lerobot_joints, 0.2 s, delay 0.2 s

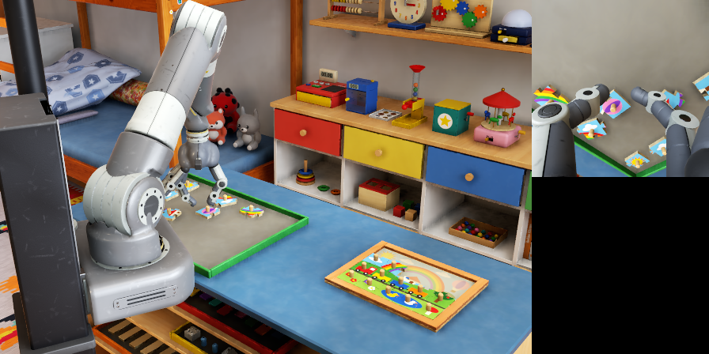R joints -36 42 31 98 -43 55 -94, 357 498 87, 0 -1 -100, -93 37 0, 28, tips 0 -27 176, 30 123 159, 0 24 178, -30 125 157. Torso joints 740. Base. Camera -130 -1078 845, 37 84 -39, 91 -40 -2
{"j1.pos": -35.8, "j2.pos": 42.4, "j3.pos": 30.7, "j4.pos": 98.0, "j5.pos": -42.5, "j6.pos": 55.2, "j7.pos": -93.7, "grip.pos": 18, "thumb_x.pos": 0.0, "thumb_y.pos": -26.8, "thumb_z.pos": 176.0, "index_x.pos": 30.3, "index_y.pos": 122.7, "index_z.pos": 158.9, "middle_x.pos": 0.0, "middle_y.pos": 24.5, "middle_z.pos": 178.2, "ring_x.pos": -30.3, "ring_y.pos": 124.5, "ring_z.pos": 156.9, "t1.pos": 739.7, "forward.pos": 0.0, "left.pos": 0.0, "turn_left.pos": 0.0}

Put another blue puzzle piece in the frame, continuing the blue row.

{"j1.pos": -44.2, "j2.pos": 48.1, "j3.pos": 33.1, "j4.pos": 89.7, "j5.pos": -46.9, "j6.pos": 59.6, "j7.pos": -101.5, "grip.pos": 19, "thumb_x.pos": 0.0, "thumb_y.pos": -27.5, "thumb_z.pos": 175.9, "index_x.pos": 30.3, "index_y.pos": 124.9, "index_z.pos": 156.7, "middle_x.pos": 0.0, "middle_y.pos": 25.0, "middle_z.pos": 178.1, "ring_x.pos": -30.3, "ring_y.pos": 124.2, "ring_z.pos": 157.0, "t1.pos": 739.7, "forward.pos": 0.0, "left.pos": 0.0, "turn_left.pos": 0.0}
